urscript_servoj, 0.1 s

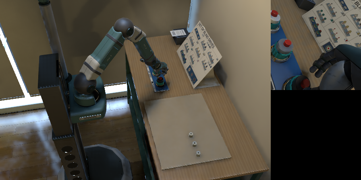R joints -28 44 111 -12 0, 546 280 104, 0 0 -100, 88 48 0, 32, tips 15 23 124, 24 70 125, 6 71 125. Torso joints 677. Base. Camera 120 -1072 1434, 13 68 -72, 98 -20 -1
servoj([-0.4967, 0.7686, 1.9390, -0.2164, -0.0040])
rq_move(169)
set_thumb([0.015, 0.023, 0.124])
set_index([0.024, 0.070, 0.125])
set_middle([0.006, 0.071, 0.125])
set_torso([0.677])
set_base([0.000, 0.000, 0.0000])

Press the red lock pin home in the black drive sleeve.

servoj([-0.4955, 0.6658, 1.9990, -0.1734, -0.0050])
rq_move(168)
set_middle([0.006, 0.070, 0.125])
